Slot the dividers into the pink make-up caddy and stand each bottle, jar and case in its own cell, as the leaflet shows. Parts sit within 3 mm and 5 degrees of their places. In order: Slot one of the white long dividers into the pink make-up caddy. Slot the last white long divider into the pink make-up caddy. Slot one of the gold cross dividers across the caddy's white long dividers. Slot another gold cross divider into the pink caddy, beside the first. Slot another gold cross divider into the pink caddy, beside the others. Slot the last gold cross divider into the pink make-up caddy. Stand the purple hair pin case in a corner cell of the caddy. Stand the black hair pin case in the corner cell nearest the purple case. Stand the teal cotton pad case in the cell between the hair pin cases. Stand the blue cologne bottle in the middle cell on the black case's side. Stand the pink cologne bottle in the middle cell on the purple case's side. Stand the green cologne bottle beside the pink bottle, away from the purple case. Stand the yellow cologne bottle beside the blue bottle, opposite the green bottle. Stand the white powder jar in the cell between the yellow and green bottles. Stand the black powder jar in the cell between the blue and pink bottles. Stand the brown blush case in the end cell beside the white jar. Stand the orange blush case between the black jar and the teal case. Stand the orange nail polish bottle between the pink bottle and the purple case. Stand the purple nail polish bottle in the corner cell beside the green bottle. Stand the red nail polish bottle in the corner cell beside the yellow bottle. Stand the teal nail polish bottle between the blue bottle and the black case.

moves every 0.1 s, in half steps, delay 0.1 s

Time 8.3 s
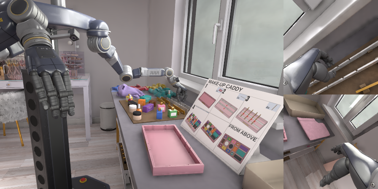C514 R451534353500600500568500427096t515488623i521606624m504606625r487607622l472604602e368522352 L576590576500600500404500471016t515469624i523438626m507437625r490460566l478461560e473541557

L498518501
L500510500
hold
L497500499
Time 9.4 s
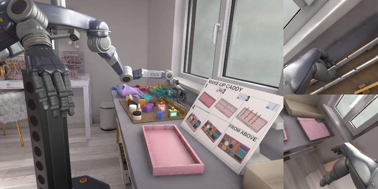C514 R451534353500600500568500427096t515488623i521606624m504606625r487607622l472604602e367522352 L576594576500600500404500471016t515469624i523438626m507437625r490460566l478461560e474542556

hold
Lt500495500i500506500m500505500
hold
Lt500495500i500507499m500505500
Lt500496500i500507499m500505500
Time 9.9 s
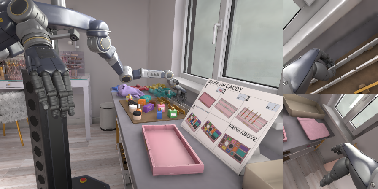C514 R451534353500600500568500427096t515488623i521606624m504606625r487607622l472604602e367522352 L576594576500600500404500471007t515465624i523443626m507442625r490460566l478461560e473542556

Lt500496500m500505500
Lt500496500i500499500m500505500
Lt500497499i499502499m500501499
Lt501492497i499504498m499502498r500500498l501500498
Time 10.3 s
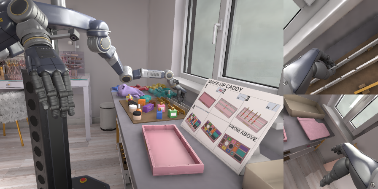C514 R451534353500600500568500427096t515488623i521606624m504606625r487607622l472604602e367522352 L576594576500600500404500471002t515463625i524446626m507446626r490460566l478461560e473542556

Lt501488495i499507497m499505496r500500497
Lr500500497l501500497
L498492501t501489496i498507498r500500497
L498482501m500505498r500500497l501500498
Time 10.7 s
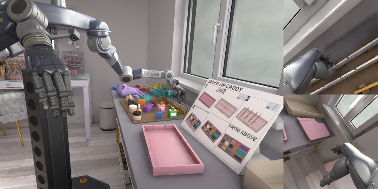C514 R451534353500600500568500427096t515488623i521606624m504606625r487607622l472604602e367522352 L576594576500600500404500471000t515461624i524447625m506446624r490460563l479461557e473541556

L494466496r500500497l500500498e495490512
L488452490r500500497l500500498e488492515
L475444477
L459442458500502500500r500499497l500499498
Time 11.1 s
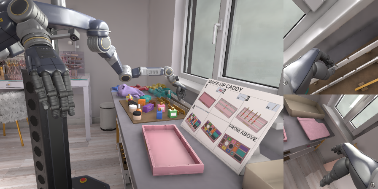C514 R451534353500600500568500427096t515488623i521606624m504606625r487607622l472604602e367522352 L574586574500600500404500471000t515461624i523447625m507446625r490460560l479460554e472540558

L442448442500504500500
L427458427498504501500
L418464416498504501500r500499499l500499498e444538481
L416466413500504500500e445536479
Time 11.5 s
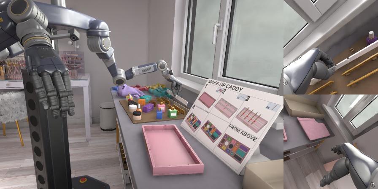C514 R451534353500600500568500427096t515488623i521606624m504606625r487607622l472604602e368522352 L561575560501600500404501474000t515461624i523447625m507446625r490459557l479459552e462547557

L415466411500504500500e455544455
L415466411498504501500r499499499e469558420
L418468412498504501500e477558404
L419470411498504501500e478542417
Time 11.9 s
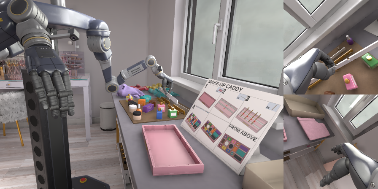C514 R451534353500600500568500427096t515488623i521606624m504606625r487607622l472604602e368522352 L540567538503600500403502477000t515461624i523447625m507446625r490458556l478459551e450561541

L429474408501504502500e484530428
L446480402501504502500
L467486394498504501500
L487492386498506501500
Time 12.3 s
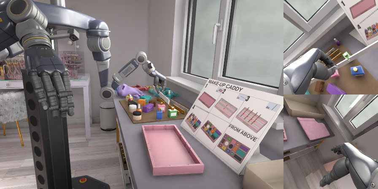C514 R451534353500600500568500427096t515488623i521606624m504606625r487607622l472604602e368522352 L529562519503600501402503479000t515461624i523447625m507446625r490458556l478459551e447565529

L502498380
L509500379500504500500
L510500378500504500500e587476503
L510500377500504500500e596472490
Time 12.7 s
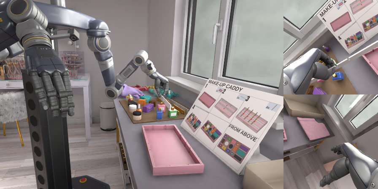C514 R451534353500600500568500427096t515488623i521606624m504606625r487607622l472604602e368522352 L529562492503600501402503482000t515461624i523447625m507446625r490458556l478459551e457563529

L510498377499504498500e592470469
L512498377497504499500e585468451
L512498377497506499500e577466439
L510498377499506498500e567466428
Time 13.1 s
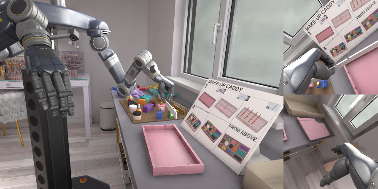C514 R451534353500600500568500427096t515488623i521606624m504606625r487607622l472604602e367522352 L532562465503600501401503485000t515461624i523447625m507446625r490458556l478459551e478556523

L509500379499504498500e557464422
L510502381499504498500e545462419
L509510393e528468426
L506522414497504499500e513478442
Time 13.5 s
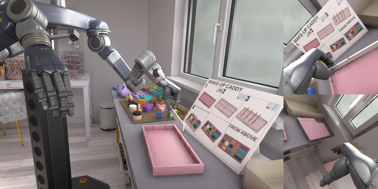C514 R451534353500600500568500427096t515488623i521606624m504606625r487607622l472604602e367522352 L535563435504600502401504488000t515461624i523447625m507446625r490458556l478459551e493546501

L504540442
L504560467
L503568487
L500566500
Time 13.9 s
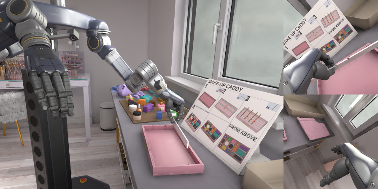C514 R450534353500600500568500427096t515488623i521606624m504606625r487607622l472604602e367522352 L535573425504600501401504489000t515461624i523447625m507446625r490458556l478459551e492546496

L499552503
L499534503
L499518503
hold
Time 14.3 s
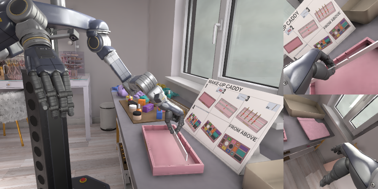C514 R451534353500600500568500427096t515488623i521606624m504606625r487607622l472604602e367522352 L535583425504600501401504489000t515461624i523447625m507446625r490458556l478459551e488549497

L499500503
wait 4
L500498504
hold
hold
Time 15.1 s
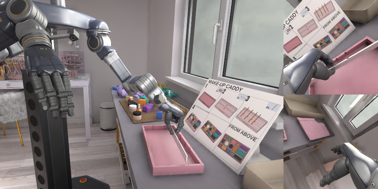C514 R451534353500600500568500427096t515488623i521606624m504606625r487607622l472604602e367522352 L535584425505600500401505489000t515461624i523447625m507446625r490458556l478459551e488550498

hold
L502504504499500498500
L502508504498498496500
L500510504498498496500
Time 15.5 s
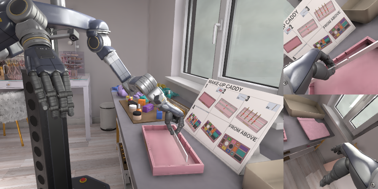C514 R451534353500600500568500427096t515488623i521606624m504606625r487607622l472604602e367522352 L536584425505600500401505489000t515461624i523447625m507446625r490458556l478459551e487550498

L499510503500498496500
L499506503
L499504503
L501502502
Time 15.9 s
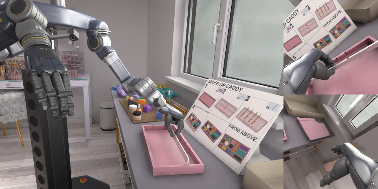C514 R451534353500600500568500427096t515488623i521606624m504606625r487607622l472604602e367522352 L536586426508600500401508488000t515461624i523447625m507446625r490458556l478459551e486551498

L502502504
L499500503
L496500502
L496500500
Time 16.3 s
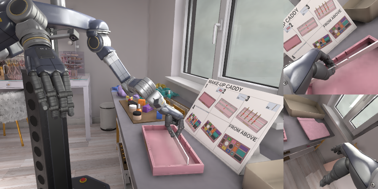C514 R451534353500600500568500427096t515488623i521606624m504606625r487607622l472604602e367522352 L536587426508600500401508488000t515461624i523447625m507446625r490458556l478459551e486551498

L496502500498500501500
L497504499
L502504499497500499500
L503502501
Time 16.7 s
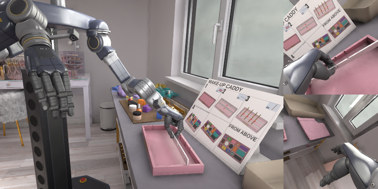C514 R451534353500600500568500427096t515488623i521606624m504606625r487607622l472604602e367522352 L536588425507600499401507487000t515461624i523447625m507446625r490458556l478459551e486551498

L504502503
L501502502
L496502502498500501500e504498504
L495502503
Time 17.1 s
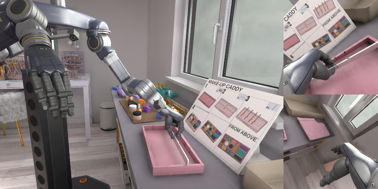C514 R451534353500600500568500427096t515488623i521606624m504606625r487607622l472604602e367522352 L536589425508600498401507487000t515461624i523447625m507446625r490458556l478459551e486552498

L497502504497500499500
L499504503
L500504504
hold
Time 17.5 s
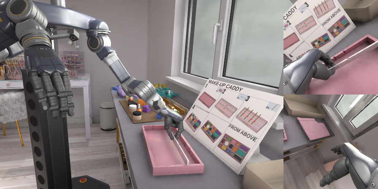C514 R451534353500600500568500427096t515488623i521606624m504606625r487607622l472604602e367522352 L536590425508600497401507487000t515461624i523447625m507446625r490458556l478459551e486552499

L499500503
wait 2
L499502503
L499504503
L499508503
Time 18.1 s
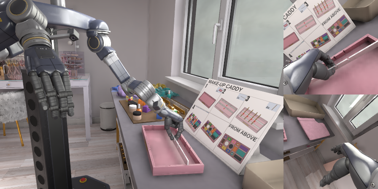C514 R451534353500600500568500427096t515488623i521606624m504606625r487607622l472604602e367522352 L536590425508600497401507487000t515461624i523447625m507446625r490458556l478459551e485552500

L499512503
L499512503499500498500
L499512503
L499508503
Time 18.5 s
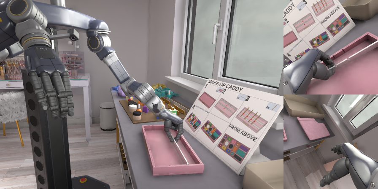C514 R451534353500600500568500427096t515488623i521606624m504606625r487607622l472604602e367522352 L536593425508600497401508487000t515461624i523447625m507446625r490458556l478459551e485553500

L500504500
hold
L499500503
hold
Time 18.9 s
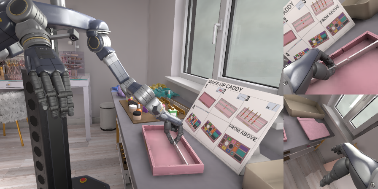C514 R450534353500600500568500427096t515488623i521606624m504606625r487607622l472604602e367522352 L536594425509600497401508487000t515461624i523447625m507446625r490458556l478459551e484553500

hold
Lt500495498i499504498m499502499
Lt499500500i500501500m500501500
Lt500501500i500498500m500498500
Lt500502500i500497500m501497500
Lt500503500i500496500m500496500
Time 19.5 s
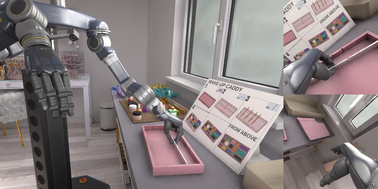C514 R451534353500600500568500427096t515488623i521606624m504606625r487607622l472604602e367522352 L536594425509600497401508487002t515463624i523446626m507445625r490458556l478459551e484553500

Lt500506500i500493500m500494500r500501502l500501501
Lt500504500i500494500r501503503l501503503
Lr500501506l501502505
Lr500500504
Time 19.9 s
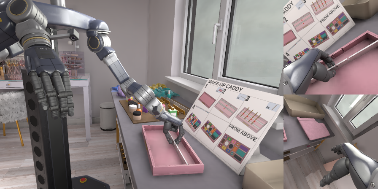C514 R451534353500600500568500427096t515488623i521606624m504606625r487607622l472604602e367522352 L536594425509600497401508487014t515468624i523439625m507439625r490460559l478461553e484553500

Lt500501500m500499500r500501503l500500502
L499494503r500500502l500500502
L499484503r500500502
L499464503r500500502
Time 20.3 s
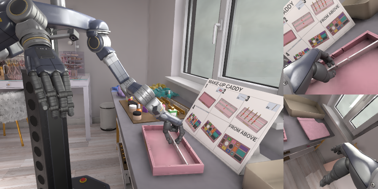C514 R451534353500600500568500427096t515488623i521606624m504606625r487607622l472604602e367522352 L536594425509600497401508487016t515468624i523438625m507438625r490460563l478461557e484553500

L499444503r500500502l501500502
L501436511r500500502
L503434528e517488512
L506444553501498502500l500500501e511496530
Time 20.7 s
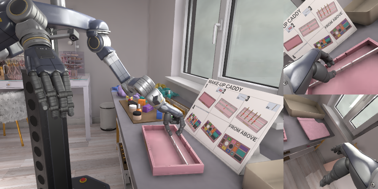C514 R451534352500600500568500427096t515488623i521606624m504606625r487607622l472604602e367522352 L536581427509600497401508487016t515469624i523438625m507438625r490460566l479461559e487551501

L511462580e493510548
L513482601501496502500e476522564
L515492615501496502500e460526572
L515498624501496502500e448528571
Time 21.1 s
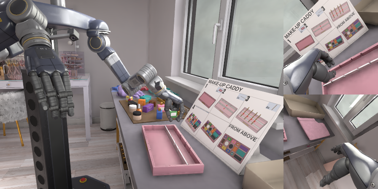C514 R451534353500600500568500427096t515488623i521606624m504606625r487607622l472604602e367522352 L538574442508600497401507485016t515469624i523438625m507438625r490460566l479461560e485554510

L516500626501496502500e442526563
L515500624501496502500e438522551
L515500624501496502500e440518541
L518502625502496504500
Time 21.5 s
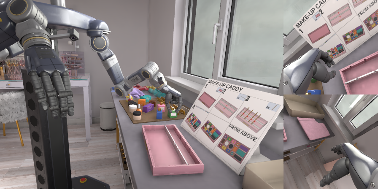C514 R451534353500600500568500427096t515488623i521606624m504606625r487607622l472604602e367522352 L542574470506600498402506483016t515469624i523438625m507438625r490460566l479461560e472560525

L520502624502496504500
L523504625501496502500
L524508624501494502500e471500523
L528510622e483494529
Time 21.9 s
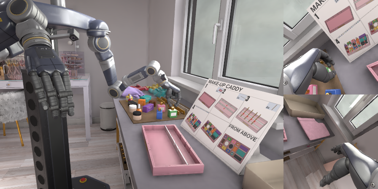C514 R451534353500600500568500427096t515488623i521606624m504606625r487607622l472604602e367522352 L548575501504600498402504479016t515469624i523438625m507438625r490460566l479461560e459562532

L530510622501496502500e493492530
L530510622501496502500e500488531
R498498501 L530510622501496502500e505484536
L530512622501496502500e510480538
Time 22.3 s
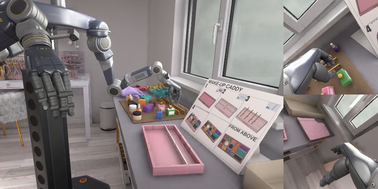C514 R451534353500600500568500427096t515488623i521606624m504606625r487607622l472604602e367522352 L554577525503600499403502477016t515469624i523438625m507438625r490460566l479461560e458560537

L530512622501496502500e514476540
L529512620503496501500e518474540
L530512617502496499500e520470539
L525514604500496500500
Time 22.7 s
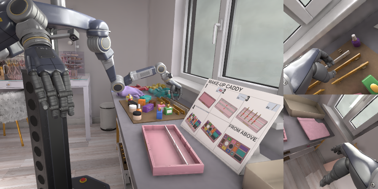C514 R451534353500600500568500427096t515488623i521606624m504606625r487607622l472604602e367522352 L561580552501600500403500474016t515469624i523438625m507438625r490460566l479461560e461555546

L519516587500496500500
L514516558
L507512532502498499500
L503508514
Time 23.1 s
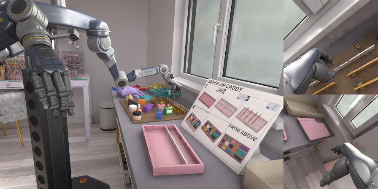C514 R451534353500600500568500427096t515488623i521606624m504606625r487607622l472604602e367522352 L566584571500600499404500472016t515469624i523438625m507438625r490460566l479461560e466549552

hold
hold
hold
hold
hold
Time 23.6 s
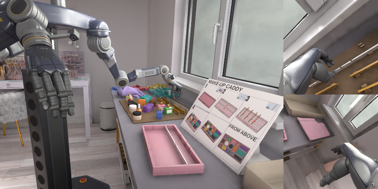C514 R451534353500600500568500427096t515488623i521606624m504606625r487607622l472604602e367522352 L566585573500600500404500471016t515469624i523438625m507438625r490460566l479461560e466549552

hold
L496500497
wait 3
L498504501
L500510500
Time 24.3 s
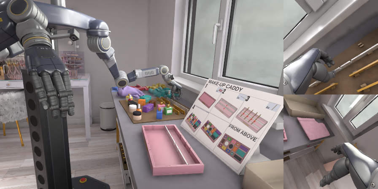C514 R451534353500600500568500427096t515488623i521606624m504606625r487607622l472604602e367522352 L566586573500600500404500471016t515469624i523438625m507438625r490460566l479461560e466549552

L500518500
L498524501
L498528501
L500524500
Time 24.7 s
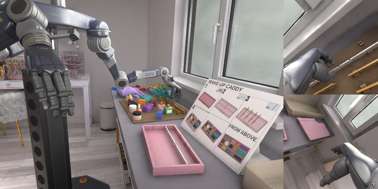C514 R451534353500600500568500427096t515488623i521606624m504606625r487607622l472604602e367522352 L566590573500600500404500471016t515469624i523438625m507438625r490460566l479461560e466550551

L497518499
L497510499
L498504501
hold
